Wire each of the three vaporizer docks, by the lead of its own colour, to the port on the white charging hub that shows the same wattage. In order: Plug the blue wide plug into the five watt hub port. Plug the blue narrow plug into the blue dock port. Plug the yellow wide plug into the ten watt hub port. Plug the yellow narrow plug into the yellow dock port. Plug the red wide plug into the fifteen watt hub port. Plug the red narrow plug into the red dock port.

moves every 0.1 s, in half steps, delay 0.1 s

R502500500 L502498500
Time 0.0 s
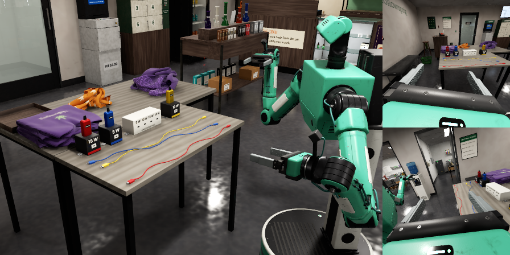C523 R587605723440507420421505561110e622691743 L552618478424507564564521574110e642678489

R502498500
R498498500
R490496498498498500500
R483494495496494497500
R475492491497492495500e480490500
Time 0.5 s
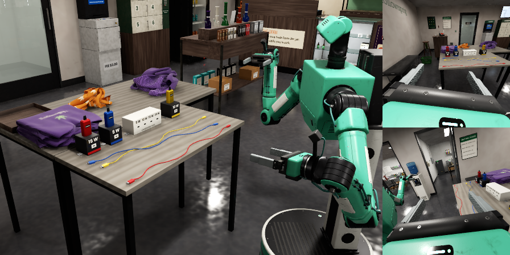C523 R586605723440507420420506560110e622691743 L552618478424507564564521574110e642678489

R468490487497492493500e472488498
R459488482497492493500e470486498
R452488476498490491500e468484498
R445488471496488489500e464482497
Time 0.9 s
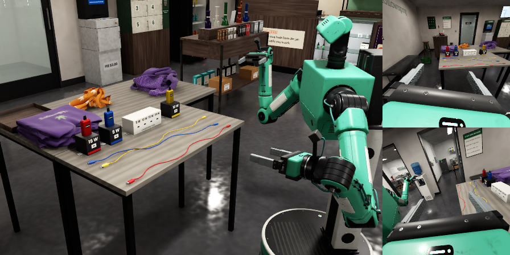C523 R578603720446508416417511555110e616689743 L552618478424507564564521574110e642678489

R438488463498488487500e460480496
R433488456501488486500e458478498
R429490447501488484500e456472495
R425494438503488484500e454470495
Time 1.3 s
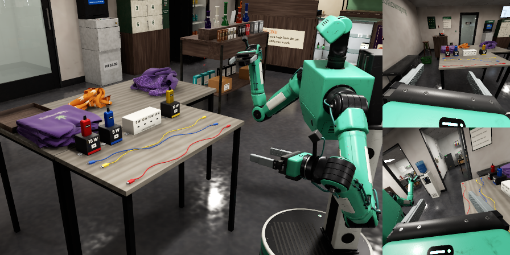C523 R564601712455511411414519546110e608684743 L552618478424507564564521574110e642678489

R422498429505490483500
R420504421508492481500
R421510415512492480500e452460495
R424518411514494478500e456456497
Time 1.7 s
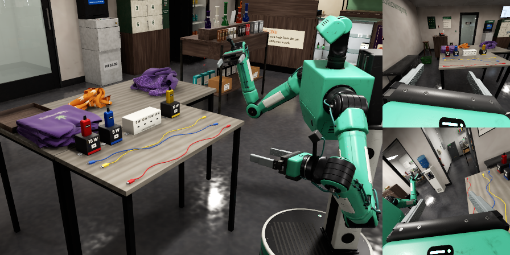C523 R547601697465520409413530540110e597677741 L552618478424507564564521574110e642678489

R425526408518496479500e456454497
R427536406520498482500e456452495
R430546409524500482500e458452494
R435554416526504483500e460450494
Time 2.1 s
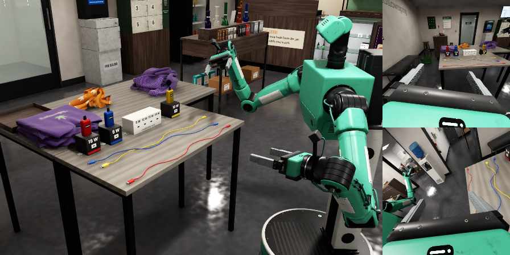C523 R530606677473537411417538541110e588667741 L552618478424507564564521574110e642678489

R438562422530506483500e462448495
R442570431531508486500e466448495
R446574444531508490500e470450496
R447578459532510492500e472450496
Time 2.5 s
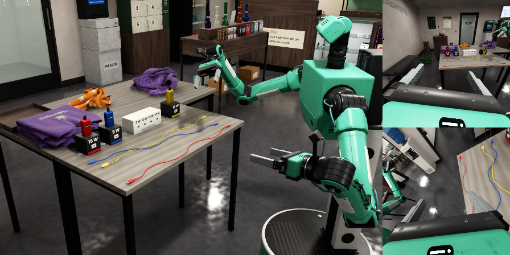C523 R516620659477558422423539551110e579656739 L552618478424507564564521574110e642678489

R451578472532512494500e474450497
R454576485531512496500e478452498
R456574497531512496500e480454496
R458570508531512498500e481454494
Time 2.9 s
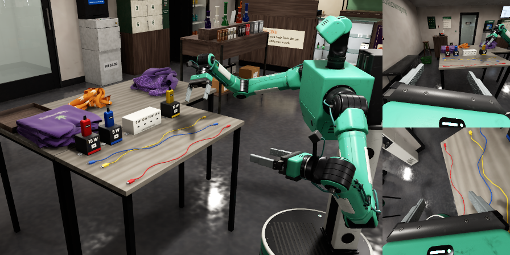C523 R505637652476576439429529565110e574645739 L552619478424507564564521574110e642678489

R462562515528512502500e484458497
R465554522526512503500e488466498
R468546526524510503500e491472496
R474540527522510502500e491472496
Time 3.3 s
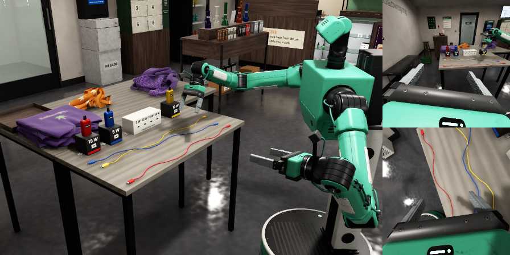C523 R496651654472587459436515575110e571637739 L552619478424507564564521574110e642678489

R478534526518508502500e493476496
R481524525514506503500e495482497
R486518520512504502500e495482497
R493510515508504502500
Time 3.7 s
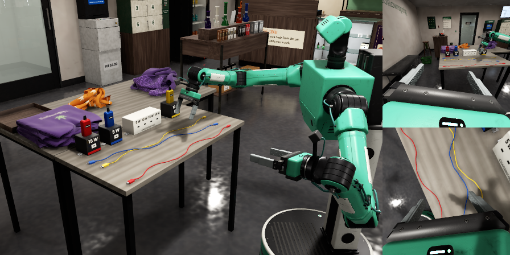C523 R490659659469591473440504580110e570632738 L552618478424507564564521574110e642678489

R498504510
hold
hold
hold
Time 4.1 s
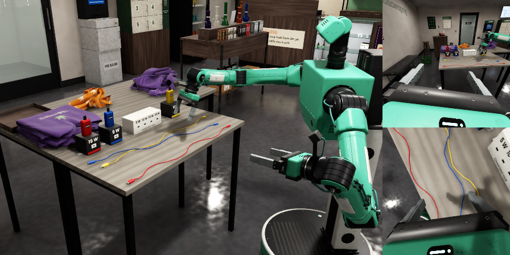C523 R489660661468592477442500581110e569630738 L552618478424507564564521574110e642678489

hold
hold
R504498503
R504496503
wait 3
B501501500
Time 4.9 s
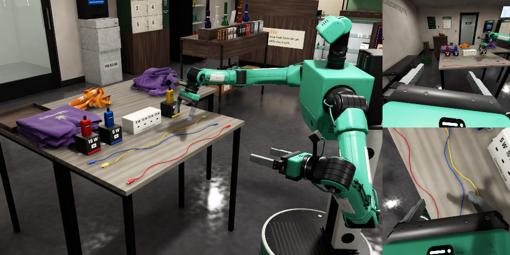C523 R489660661468592477442500581110e570630739 L552618478424507564564521574110e642678489

B504504500
L502498502 B509510500
B516518500
B523525500
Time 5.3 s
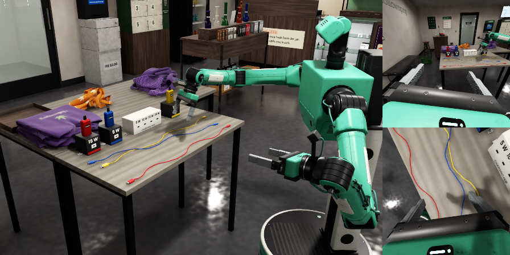C523 R487660659468592476442501581110e568630737 L550618476424507564564521574110e640678487

B528531500
B532536500
B537540500
B541545500
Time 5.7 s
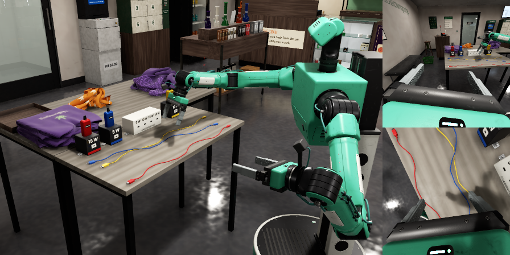C523 R473660645468592477442501581110e556630724 L536618462424507564564521574110e628678475

B543548500
B546551500
B547551500
B548552500
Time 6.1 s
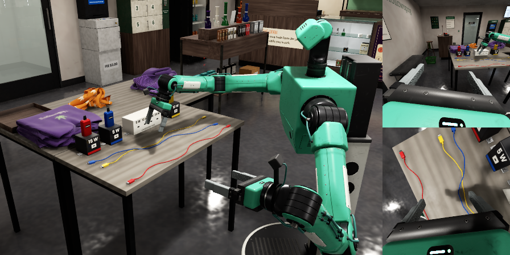C523 R454660624468592477442500581110e537630705 L516619441424507564564521574110e609678456

B547551500
B545550500
B544548500
B541545500
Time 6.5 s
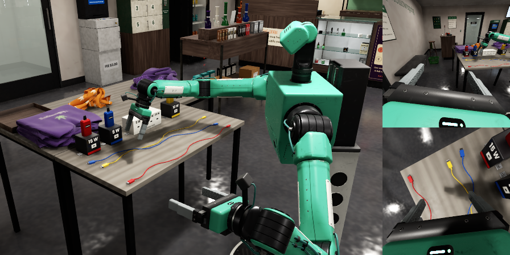C523 R433660603468592477442500581110e516630684 L496618420424507564564521574110e589678434

B537541500
B532536500
B527530500
B522524500
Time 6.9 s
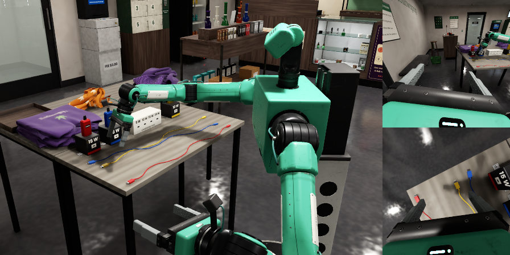C523 R417660587468592477442500581110e500630666 L480619404424507564564521574110e572678417

R504498503 B516517500
B510511500
hold
hold
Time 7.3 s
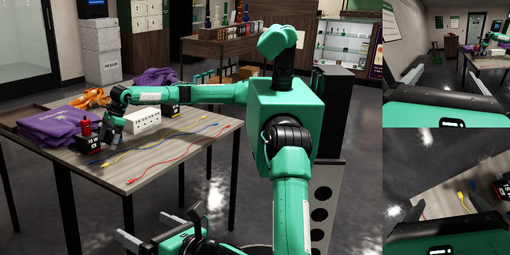C523 R411660581468592477442500581110e492630659 L474619398424507564564521574110e564678409

hold
hold
hold
hold
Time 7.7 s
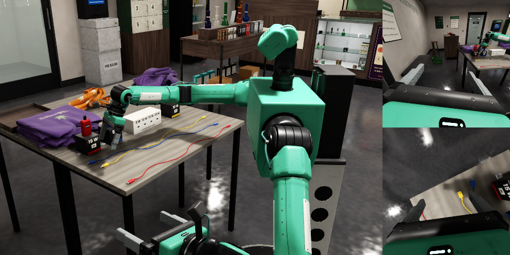C523 R411660581468592477442500581110e492630658 L474618398424507564564521574110e564678409

hold
hold
hold
hold
R487510514500500500460
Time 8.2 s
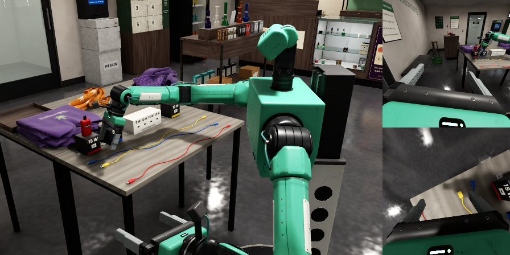C523 R411660581468592477442500581110e492630658 L474618398424507564564521574110e564678409

R470524527500500500460
R456538538500500500460
R446544544500500500460
R441546549
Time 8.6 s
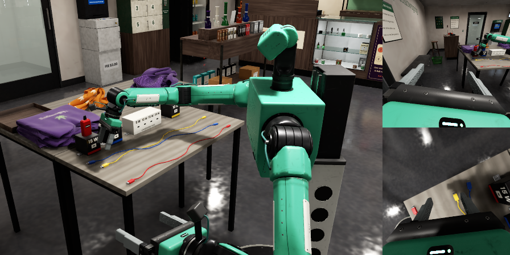C523 R405665585469592477441500581062e492632658 L474618398424507564564521574110e564678409

R442544548
R449540543
R458532537
R470522527
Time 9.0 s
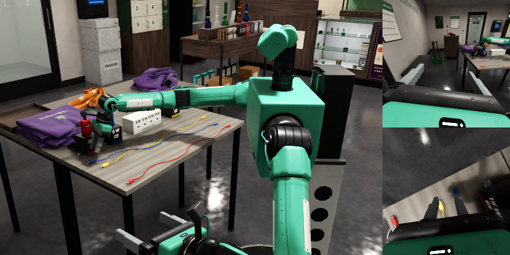C523 R393675595469592477441501581038e490634654 L474618398424507564564521574110e564678409

R480516518
R492506511
R499500504
hold
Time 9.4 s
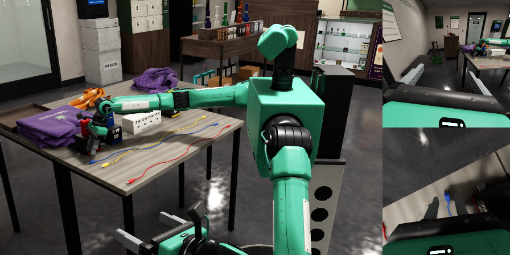C523 R388679599469592477442501581038e489635651 L474618398424507564564521574110e564678409

hold
R502518500
R502536500
R502544500500498500500
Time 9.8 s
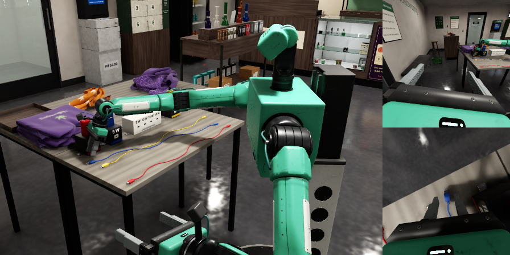C523 R388682599468592477442500581038e489635651 L474618398424507564564521574110e564678409

R502538500
R502532500
R502522500
R502516502
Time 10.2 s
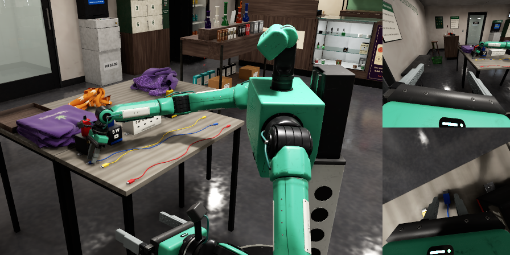C523 R388690599469592477441500581038e490639650 L474618398424507564564521574110e564678409

R504516503
hold
hold
hold
R504504503500500500462
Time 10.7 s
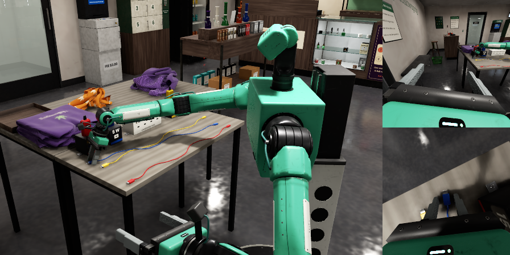C523 R388692599468592476441500581038e490641649 L474618398424507564564521574110e564678409

R504502503
R501500506502500500500
R499496506
R500474502502506500500
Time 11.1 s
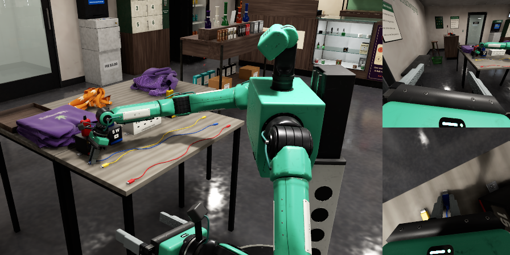C523 R388692599468592477441500581016e490641650 L474618398424507564564521574110e564678409

R505450505500512500500
R521436516500522502500
R541438531500532502500
R564456545500536500500
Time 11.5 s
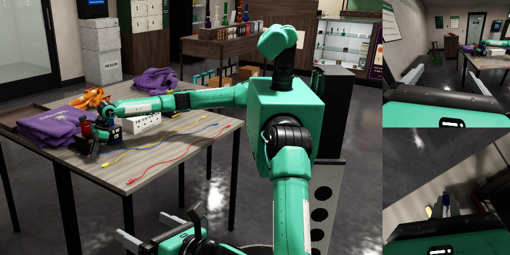C523 R390682601465592481451499587016e491637653 L474619398424507564564521574110e564678409

R582474557498536498500
R591484565498538500500
R591486565500538500500
R590490569500538498500
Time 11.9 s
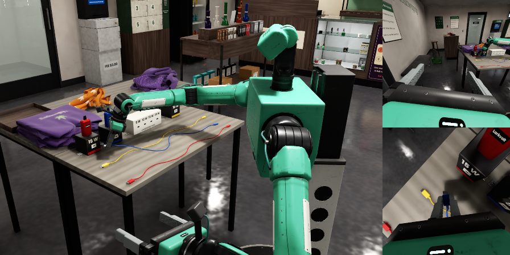C523 R407676613461592491477500597016e501636671 L474618398424507564564521574110e564678409

R588494572498536498500
R587498576498538498500
R582500580500538498500
R579506585500538498500
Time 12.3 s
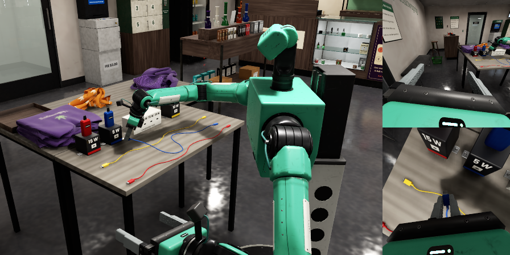C523 R426675628460592502505500600016e516635685 L474618398424507564564521574110e564678409

R575510586500538500500
R570516589500538500500
R567518593500536498500
R565518593500536498500
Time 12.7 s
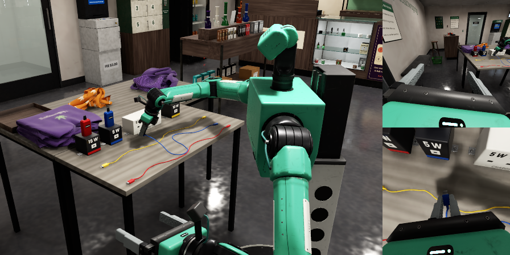C523 R441678647462592513533500595016e532633697 L474618398424507564564521574110e564678409

R558518589500536500500
R528516575500532500500
R496514560500528500500
R477510544500520498500
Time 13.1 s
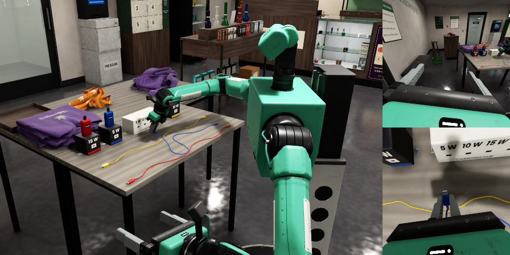C523 R450681664467592521555500584016e545630703 L474618398424507564564521574110e564678409

R473506531500510500500
R477500522
R483498515
R490498508502500500500
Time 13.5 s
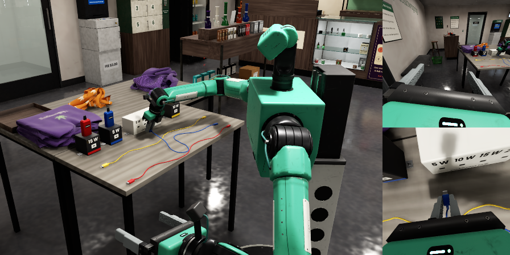C523 R445683671469592523561500579016e543632702 L474618398424507564564521574110e564678409

hold
hold
hold
R487496514
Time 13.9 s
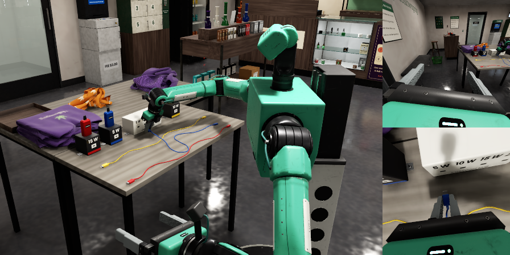C523 R444683671469592524561500579016e542632702 L474618398424507564564521574110e564678409

R473496525e485496495
R468498528498502500500
R468498526
R475496522
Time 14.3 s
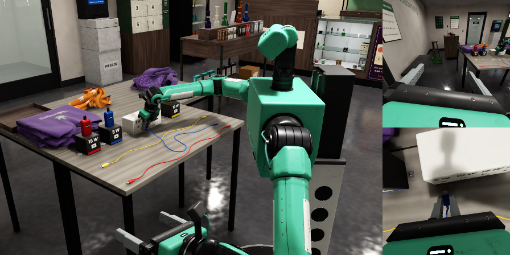C523 R438683676470592524561500579016e540631701 L474618398424507564564521574110e564678409

R482496517
R487498512
R490498510
R490498508
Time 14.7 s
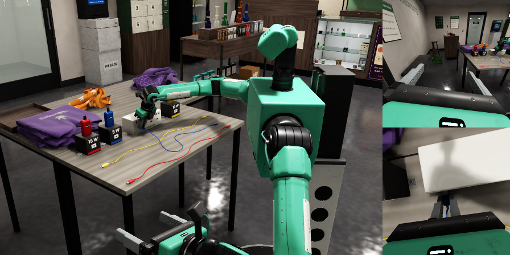C523 R434682679470592523561500579016e537632700 L474618398424507564564521574110e564678409

R490496510502500502500
R487496514
R483496515
R485498515
